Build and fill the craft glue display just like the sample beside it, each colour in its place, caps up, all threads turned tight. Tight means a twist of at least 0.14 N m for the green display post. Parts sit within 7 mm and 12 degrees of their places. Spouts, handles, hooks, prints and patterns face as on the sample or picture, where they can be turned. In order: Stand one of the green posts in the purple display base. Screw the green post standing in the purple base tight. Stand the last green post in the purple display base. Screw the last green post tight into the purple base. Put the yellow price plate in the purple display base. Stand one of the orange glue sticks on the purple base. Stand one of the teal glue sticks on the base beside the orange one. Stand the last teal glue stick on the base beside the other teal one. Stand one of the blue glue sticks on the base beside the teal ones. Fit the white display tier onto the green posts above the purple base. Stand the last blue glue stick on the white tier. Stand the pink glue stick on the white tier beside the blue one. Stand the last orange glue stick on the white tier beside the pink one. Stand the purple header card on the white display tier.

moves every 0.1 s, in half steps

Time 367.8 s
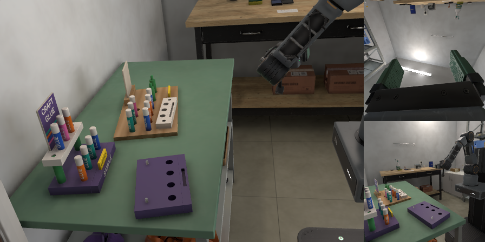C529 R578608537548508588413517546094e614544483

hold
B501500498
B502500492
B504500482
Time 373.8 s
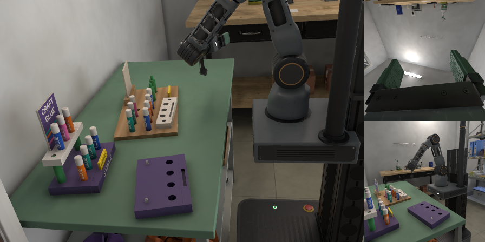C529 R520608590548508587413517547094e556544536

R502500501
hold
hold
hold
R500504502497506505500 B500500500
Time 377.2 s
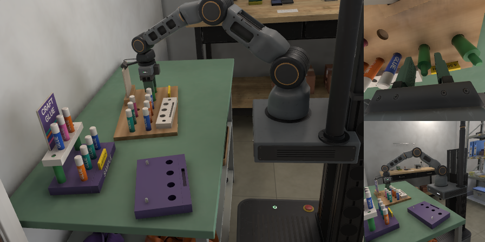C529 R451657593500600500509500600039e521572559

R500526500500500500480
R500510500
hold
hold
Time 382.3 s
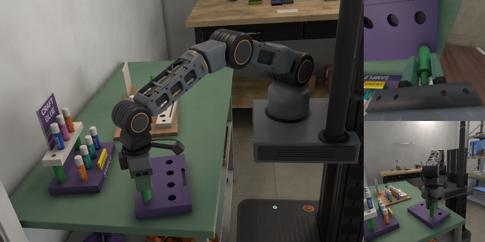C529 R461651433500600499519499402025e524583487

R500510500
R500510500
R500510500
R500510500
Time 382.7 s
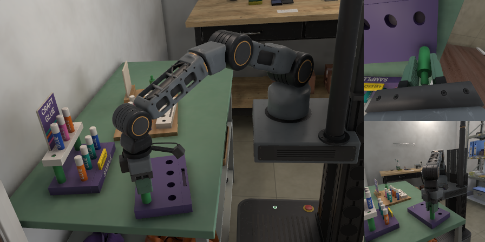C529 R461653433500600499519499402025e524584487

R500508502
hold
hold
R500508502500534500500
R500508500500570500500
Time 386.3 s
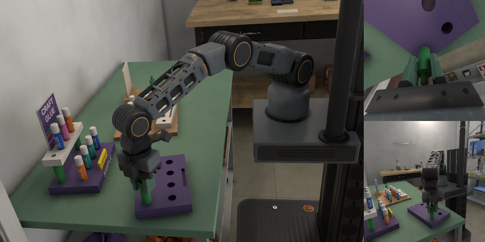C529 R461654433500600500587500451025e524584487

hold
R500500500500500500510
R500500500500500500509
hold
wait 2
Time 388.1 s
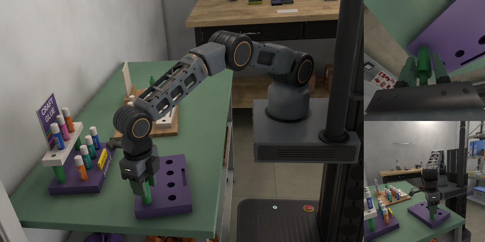C529 R461655433500600499536501593034e524584487

R500500502500388502500
R500500502500388502500
R500500500500388500500
R500500500500388500500
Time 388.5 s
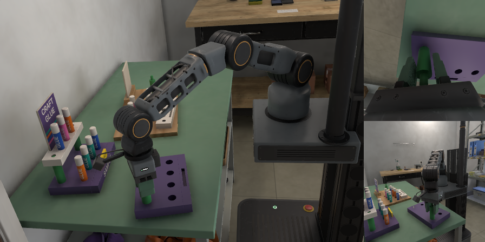C529 R461655433500600499455501589034e524584487

R500500500500388502500
R500500500500388502500
R500500500500386500500
R500500500500388500500
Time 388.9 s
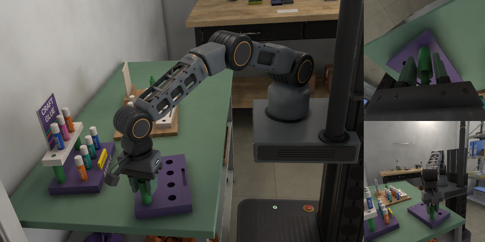C529 R461655433500600499404500527034e524584487

R500500500500388502500
R500500500500388502500
R500498500500388500500
R500498502500388500500
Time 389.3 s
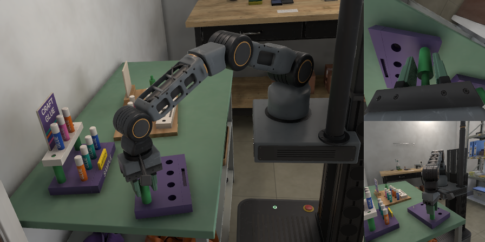C529 R461655433500600499415499447034e524584487

R500500502500388502500
R500500500500388502500
R500500500500388500500
R500500500500392500500
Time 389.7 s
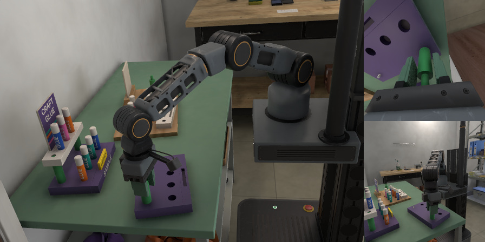C529 R461655433500600499482499402034e524584487

R500500500500404502500
R500500500500428502486
R500500500500464500500
hold
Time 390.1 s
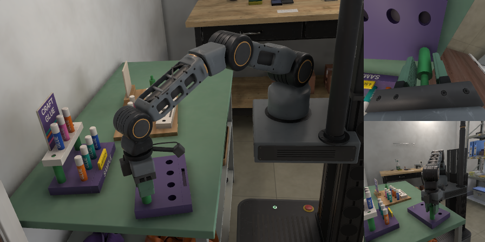C529 R461655433500600499534499406034e524584487

hold
R500500500500500500500
hold
hold
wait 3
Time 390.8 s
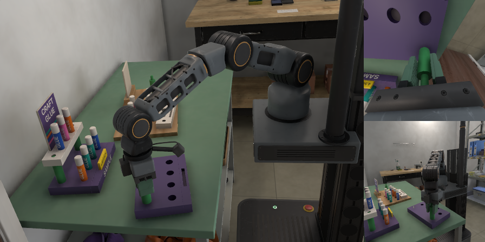C529 R461655433500600499534499406025e524585487

R500500500500532500500
R500500500500566500500
R500500500500592500500
R500500502500604500500
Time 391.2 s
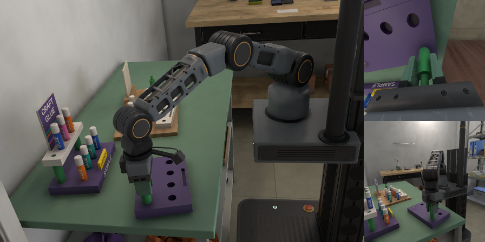C529 R461655433500600499493499400025e524584487

R500500502500610498500
R500500502500612498500
R500500502500614498500
R500500502500614498500
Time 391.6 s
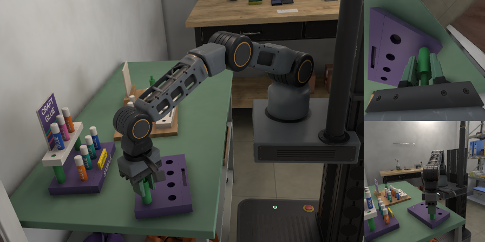C529 R461655432500600499422499438025e524585486

R503500503500612498500
R503500503498612499500
R503500503498612499500
R503500503498612499500
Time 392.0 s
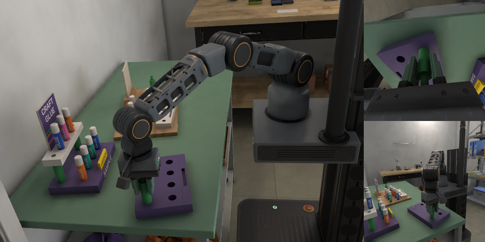C529 R461655432500600500401500516025e524585486

R503500503498612499500
R503500503498612499500
R503500503498614500500
R502500501498614500500
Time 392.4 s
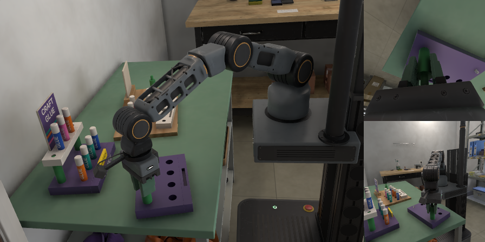C529 R461655433500600500445500584025e524585486

R502500501498612500500
R502500501498612500500
R502500501498612500500
R502500501498612500500
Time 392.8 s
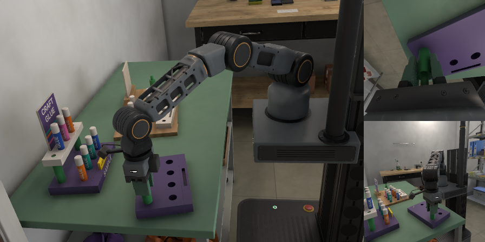C529 R461655433500600500525500597025e524585486

R500500500498612500500
R500500500498612500500
R500500500498612500500
R500500500498612500500
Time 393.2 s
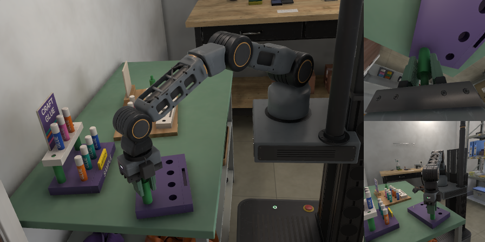C529 R461655433500600500588500547025e524585487

R500500498498612500500
R500500498498610500500
R500500498498600500500
R500500498500582500500
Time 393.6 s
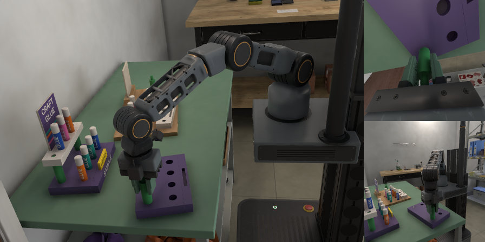C529 R461655433500600499595499470025e524585487

R498500499500548500500
hold
hold
hold
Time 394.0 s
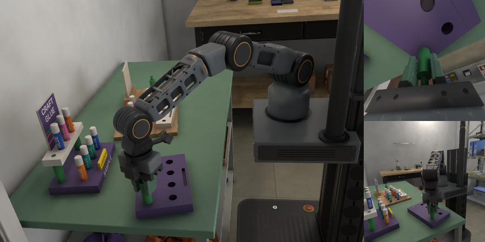C529 R461655433501600500587499450025e524585487

R500500500500500500500
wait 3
R500500500500500500510
R500500500500500500509
hold
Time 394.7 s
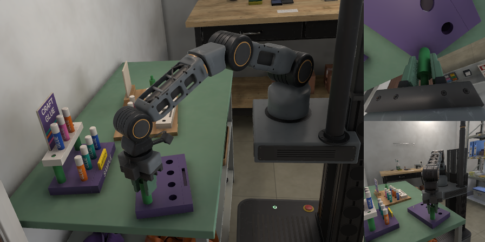C529 R461655433500600500586499450025e524584487

hold
hold
hold
R498500500500486500500
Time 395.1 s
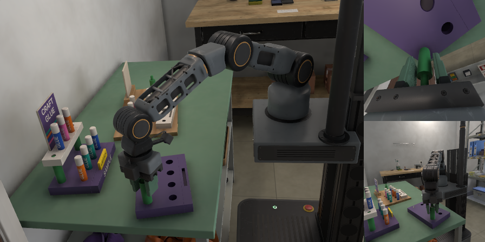C529 R461655433500600500586499450034e524585487

R498500500499456502500
R498500500499428502500
R500500500500406500500
R500500498502392500500
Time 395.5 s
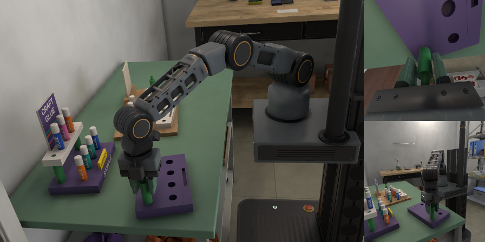C529 R461655433500600499600500496034e524584487

R500500500500388500500
R502500500500388500500
R500500502500388500500
R500500500500388500500
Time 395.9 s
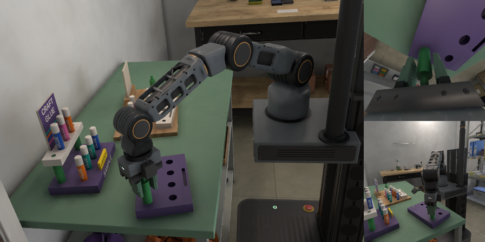C529 R461655433500600499570501571034e524585487

R500498500500388500500
R500498500500386502500
R500500500500388502500
R500500500500388500500
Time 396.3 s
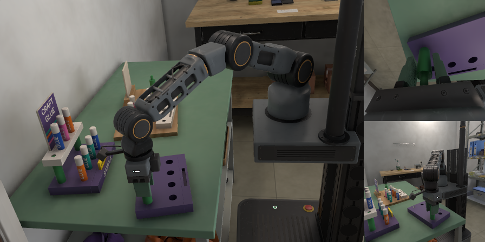C529 R461655433499600499495501600034e524584487

R500500500500388500500
R500500500500388500500
R500500502500388500500
R500500502500388500500
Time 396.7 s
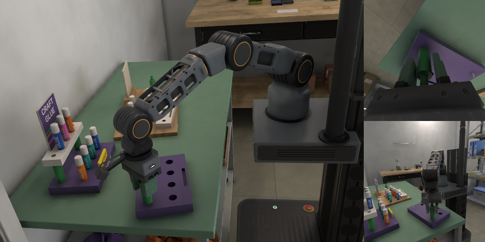C529 R461655433500600499423501563034e524584487

R500500500500388502500
R500500500500386502500
R500500500500386500500
R500500500500388500500
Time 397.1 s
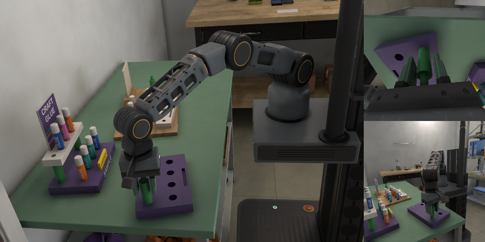C529 R461655433500600499401500485034e524584487

R500500500500388502500
R500500500500388502500
R500498500500388500500
R500500500500388500500
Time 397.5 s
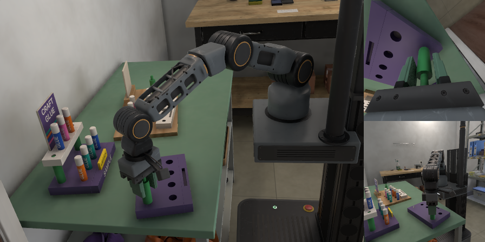C529 R461655433500600499445499417034e524585487

R500500500500388500500
R500500502500392502500
R500500500500406502500
R500500500500428500486
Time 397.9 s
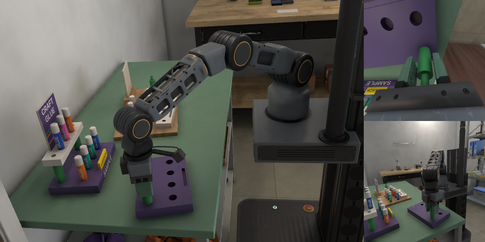C529 R461655433500600499519499402034e524584487

R500500500500462500500
hold
hold
hold
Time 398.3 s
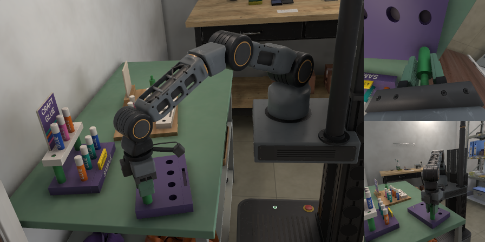C529 R461655433500600499535499406025e524584487

hold
hold
hold
R500500500500532500500
R500500500500568500500
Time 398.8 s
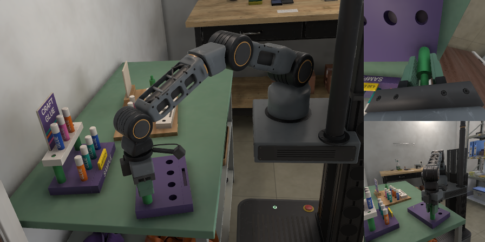C529 R461655433500600499519499402025e524584487

R500500500500592500500
R500500500500604498500
R500500500500610498500
R500500500500612498500
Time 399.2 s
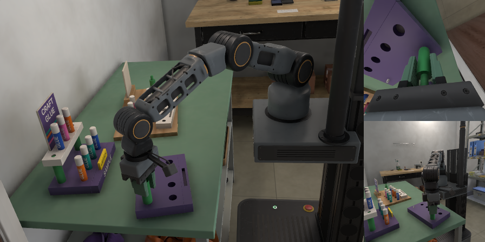C529 R461655433500600499445499416025e524585487

R500500500500612498500
R500500500498612499500
R500500500498614499500
R500500500498612499500
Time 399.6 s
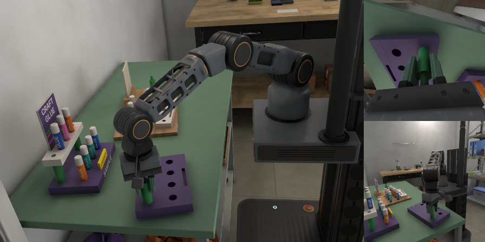C529 R461655433500600500401500484025e524585486

R500500500498612499500
R498500500498612499500
R498500500498612500500
R498500500498614500500
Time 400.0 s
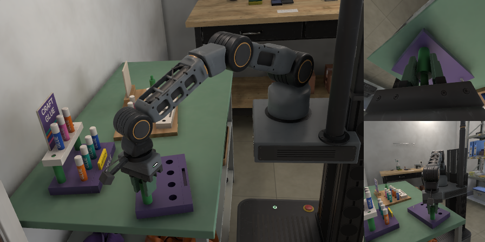C529 R461655433500600500422500562025e524585486

R500500500498612500500
R500500500498612500500
R498500500498612500500
R498500500498614500500
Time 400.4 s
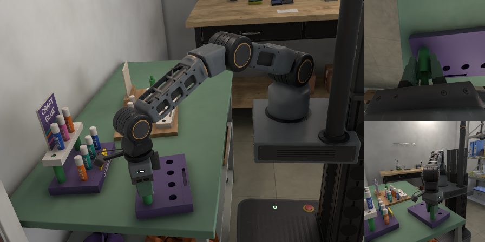C529 R461655433500600500493500600025e524585486

R498500500498614500500
R498500500499612502500
R498500500499612502500
R498500500499612502500
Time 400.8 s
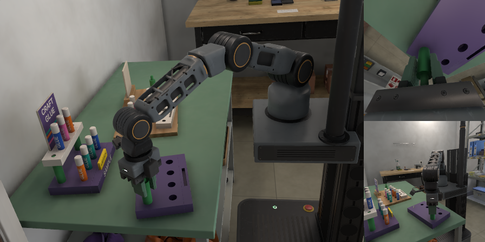C529 R461655433501600500570500571025e524585486

R498500500499612502500
R498500500500612502500
R498500500500612502500
R498500500500610502500
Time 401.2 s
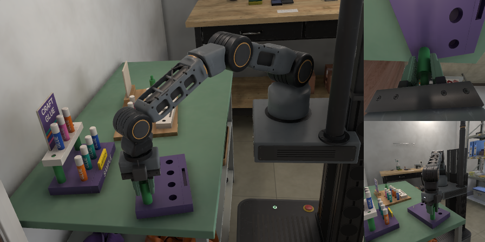C529 R461655433500600499600499497025e524585486

R498500500500600500500
R498500500500582500500
R498500500500548502500
hold
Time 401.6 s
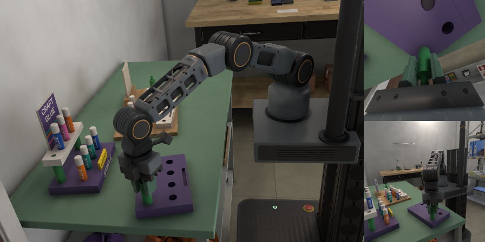C529 R461655433500600499587499450025e524585487

hold
hold
R498500500500498500510
R498500500500498500509
hold
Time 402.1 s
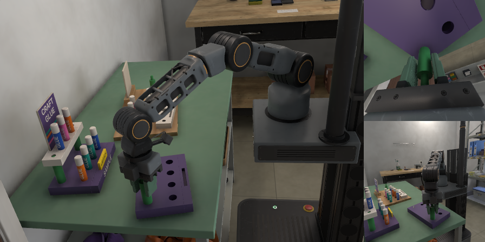C529 R461655433500600499587499450034e523585487

hold
R502500501500482500500
R502500500500452502500
R500500500500422502500
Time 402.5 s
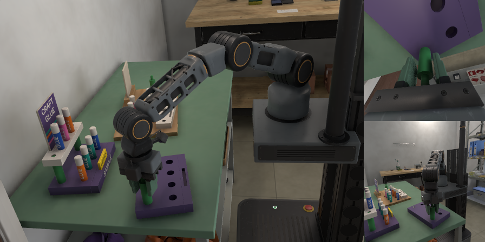C529 R461656433500600499594500465034e524585487

R500500500500402500500
R500500500500392500500
R500500500500388500500
R500500500500388500500
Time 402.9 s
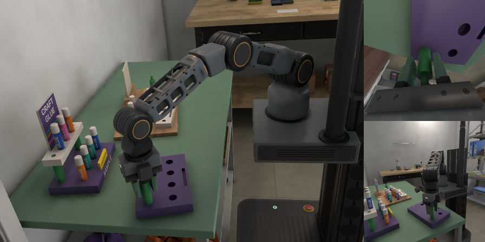C529 R461656433500600499587501549034e524585487

R500500502500388500500
R500500502500386502500
R500498500500386502500
R500498498500388500500
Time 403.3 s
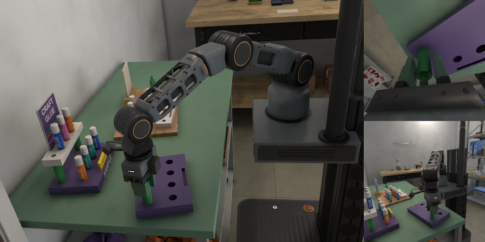C529 R461655433500600499521501598034e524584487

R500500500500388500500
R500500502500388500500
R500500500500388502500
R500500500500388502500
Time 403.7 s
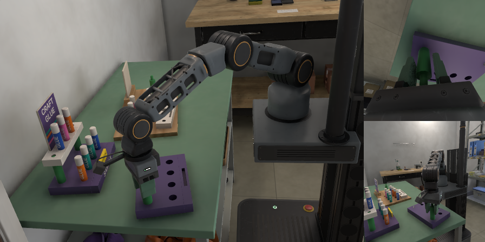C529 R461656433500600499442501582034e524584487

R500500500502388500500
R500500500500388500500
R500500500500388500500
R500498502500388502500
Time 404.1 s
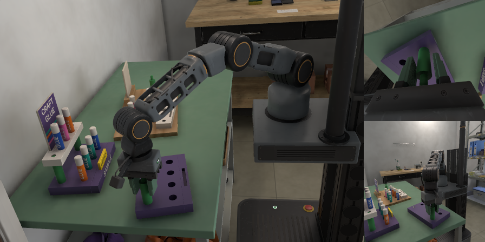C529 R461655433500600499401500513034e524585487

R500500500500388502500
R500500500500388500500
R500500500500388500500
R500500500500388500500
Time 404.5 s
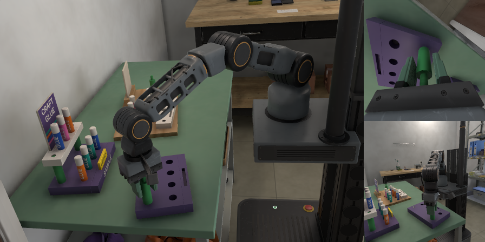C529 R461656433500600499424499435034e524585487

R500500500500388502500
R500500500500386502500
R500500500500386500500
R500500500500396500500
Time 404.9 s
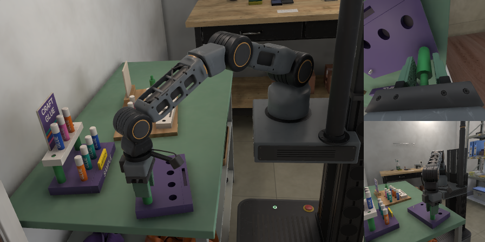C529 R461656433500600499497499400034e524585487

R500500502500410500500
R500498502500436500486
R500500500500468500500
hold
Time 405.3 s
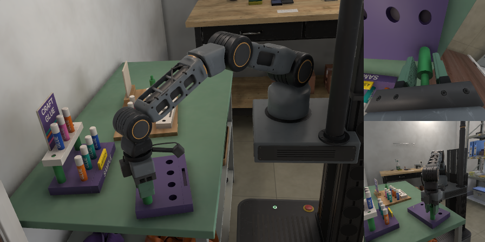C529 R461656433500600499535499406030e523585487

hold
hold
hold
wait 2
R500498502500534500500
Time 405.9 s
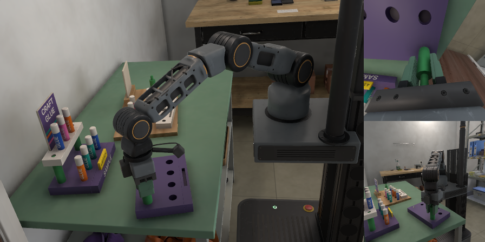C529 R461656433500600499532499405025e523585486

R500498502500570500500
R500498502500594500500
R500500500500606500500
R500500500500614500500
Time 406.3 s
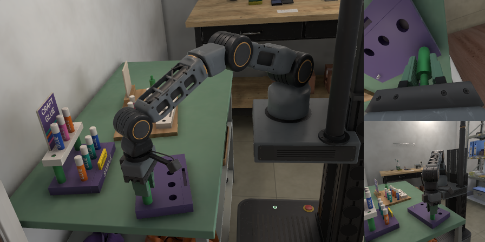C529 R461656433500600499462499407025e524585487

R500500500500616500500
R500500500500616500500
R500500500500616500500
R500500500500616498500
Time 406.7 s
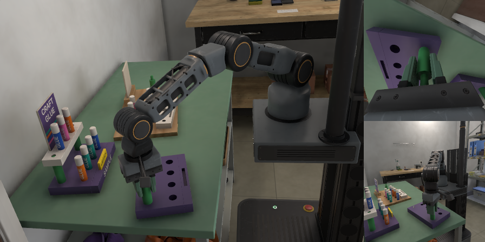C529 R461656433500600499405500468025e524585487

R500500500498614499500
R500500500498614500500
R500500500498616499500
R498500500498616499500
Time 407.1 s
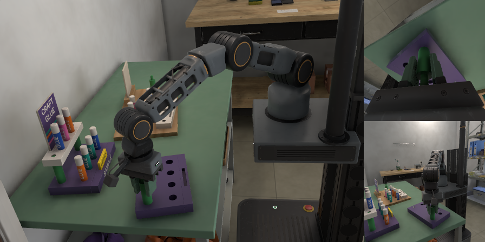C529 R461656433500600500414500551025e524585487

R498500500498616500500
R498500500498616500500
R498500500498614500500
R498500500498614500500
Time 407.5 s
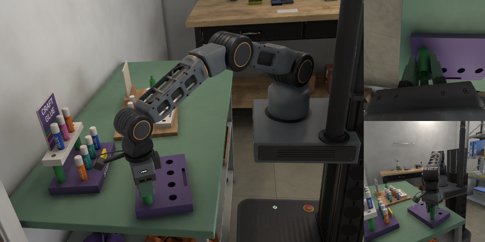C529 R461656433500600500481500598025e524585486

R498500500498616500500
R498500500498616500500
R498500500498616500500
R498500500498616500500
